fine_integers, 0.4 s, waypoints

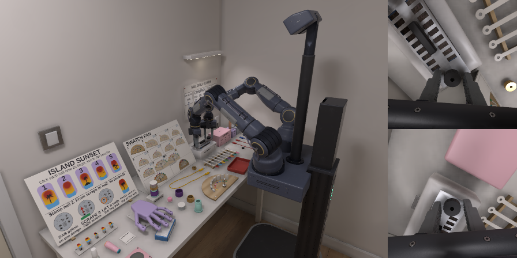R 583 -107 893, 0 0 -100, -85 -53 0, 36. L 585 41 894, 0 0 -100, -77 64 0, 36. Base. Camera -295 1213 1595, 56 -74 -37, -80 -60 -3
58338,-10725,89346,27484,-15194,-41,3566,58538,4069,89430,13330,-28437,7,3586,0,0,0

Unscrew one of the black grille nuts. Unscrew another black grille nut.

58357,-10776,89354,20471,-23816,-74,3566,58528,4074,89418,2626,-31285,-16,3586,0,9,4
